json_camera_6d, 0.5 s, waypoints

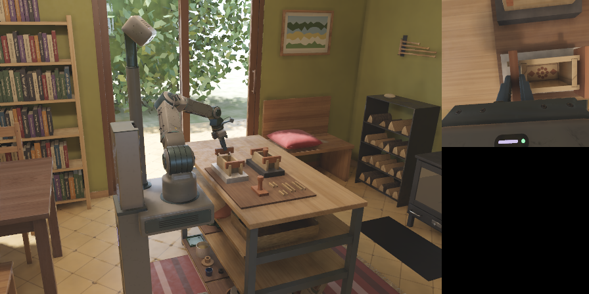R 19 5 2207, 27 87 41, 36 31 -88, 15. Base. Camera 863, 1 -95 -32
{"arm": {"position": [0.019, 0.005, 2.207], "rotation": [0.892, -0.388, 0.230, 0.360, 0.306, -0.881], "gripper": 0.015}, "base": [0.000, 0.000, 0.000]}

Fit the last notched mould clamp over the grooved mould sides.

{"arm": {"position": [0.018, 0.010, 2.207], "rotation": [0.891, -0.394, 0.227, 0.359, 0.303, -0.883], "gripper": 0.000}, "base": [0.000, 0.000, 0.000]}
